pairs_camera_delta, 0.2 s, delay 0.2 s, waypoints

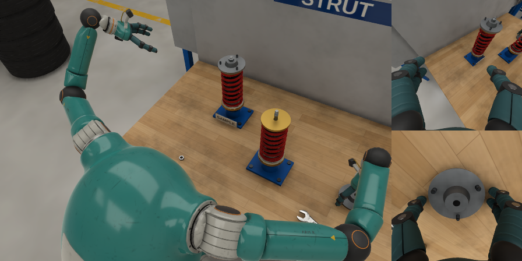R 571 234 1102, 12 63 77, 94 -32 12, 118, tips 0 -68 145, 12 67 146, -12 67 146. L -179 -358 1220, 83 17 54, 26 73 -63, 118, tips 0 68 145, 12 -67 146, -12 -67 147. Base. Camera 1076, -12 -63 -77

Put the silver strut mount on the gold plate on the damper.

R: position x=+0 y=+2 z=+2 rotation rx=+0.0 ry=-0.4 rz=+0.4 grip=-31 thumb thumb_x=+0 thumb_y=+14 thumb_z=+0 index index_x=+0 index_y=-19 index_z=+0 middle middle_x=+0 middle_y=-18 middle_z=+0 | L: position x=+1 y=+0 z=+0 grip=-1 thumb thumb_x=+0 thumb_y=+0 thumb_z=+0 index index_x=+0 index_y=+0 index_z=+0 middle middle_x=+0 middle_y=+0 middle_z=+0 | base forward=+0 left=+0 turn_left=+0.0
